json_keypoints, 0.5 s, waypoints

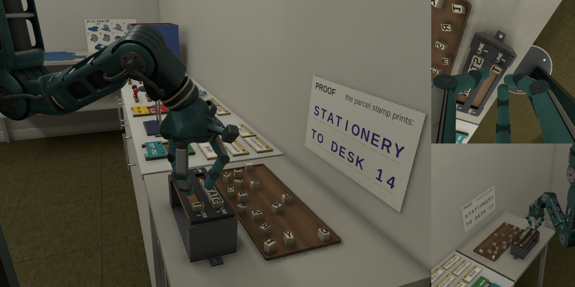R 344 -155 873, -2 -2 -100, -100 1 2, 20, tips 0 -33 152, 9 5 153, -9 5 153. Base. Camera 236 -663 1173, 27 88 -39, 96 -29 0
{"arm": {"points": [345.6, -152.4, 992.8, 363.3, -155.3, 872.5, 323.8, -155.1, 873.2], "thumb": [0.0, -33.1, 152.4], "index": [9.0, 5.2, 152.7], "middle": [-9.2, 5.3, 152.7]}, "base": [0.0, 0.0, 0.000]}

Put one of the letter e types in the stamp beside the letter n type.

{"arm": {"points": [405.8, -135.0, 987.2, 416.6, -129.1, 866.2, 383.2, -149.4, 868.6], "thumb": [0.0, -32.8, 152.3], "index": [8.7, 5.6, 152.8], "middle": [-8.8, 5.7, 152.6]}}
